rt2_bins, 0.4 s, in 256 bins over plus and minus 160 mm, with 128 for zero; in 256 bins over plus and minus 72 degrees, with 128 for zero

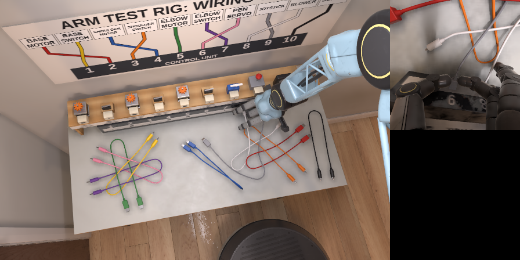R 699 -26 29, 19 3 -98, -8 100 1, 12, tips 0 -19 158, 30 94 176, 0 15 160, -30 94 176. Base. Camera 362 338 1157, 28 -8 -96, -27 -96 0

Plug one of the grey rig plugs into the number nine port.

0 117 130 141 128 129 128 232 128 123 130 128 128 128 128 135 132 128 128 128 128 128 128
